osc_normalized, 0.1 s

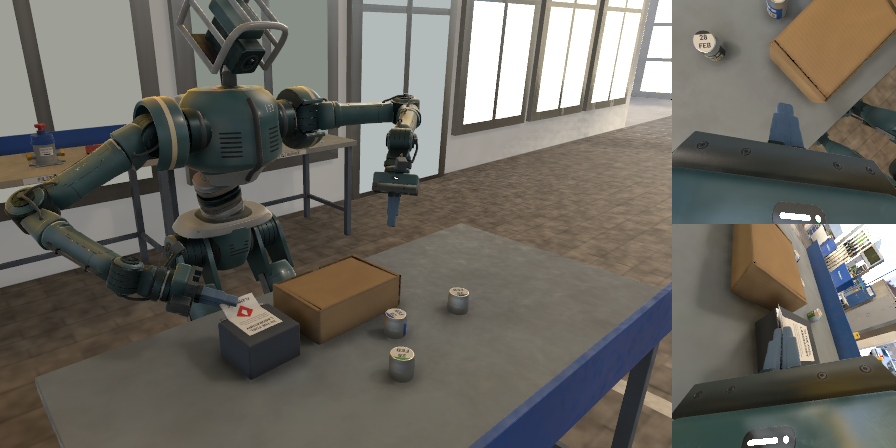R 439 -257 94, 52 78 -34, 53 2 85, 0. L 457 191 166, 24 -35 -90, -83 -56 0, 0. Base. Camera 1256 -673 596, -71 61 -35, 65 76 0

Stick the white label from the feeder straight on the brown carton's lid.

[0.004, 0.000, 0.016, 0.000, 0.000, 0.000, 1.00, 0.000, 0.000, 0.000, 0.000, 0.000, 0.000, 0.99, 0.000, 0.000, 0.000]
